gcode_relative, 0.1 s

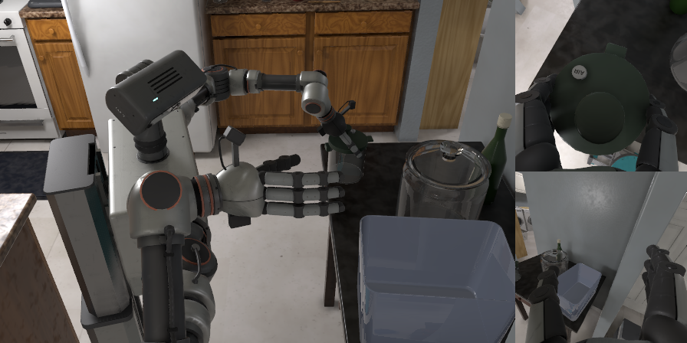R 284 -330 641, 99 11 -7, 12 -95 28, 126, tips 0 -75 145, 23 74 147, 0 74 147, -23 74 147. L 673 412 140, 55 6 -83, 11 -99 0, 126, tips 0 74 145, 23 -66 146, 0 -71 145, -23 -65 147. Base. Camera 80 -914 1123, 16 78 -61, 97 -23 -3

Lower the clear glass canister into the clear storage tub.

T2 G91 G1 X-3.4 Y-16.7 Z13.5 A0.1 B0.0 C-1.8 S112.2
